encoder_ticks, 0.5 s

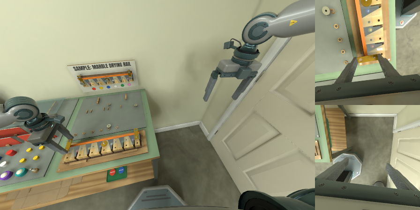R joints -26 135 29 122 -57 66 -134, 475 -321 277, 0 0 -100, 0 -100 0, 128. L joints 93 83 -103 129 -94 83 145, 400 440 70, -5 0 -100, -99 -14 5, 70. Torso joints 727. Base. Camera 135 -5 598, 70 -5 -72, -7 -100 0
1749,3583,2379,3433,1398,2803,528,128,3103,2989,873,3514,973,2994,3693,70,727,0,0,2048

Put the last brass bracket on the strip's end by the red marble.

1750,3583,2379,3434,1398,2803,529,128,3089,2989,867,3516,955,2976,3691,60,727,0,0,2048
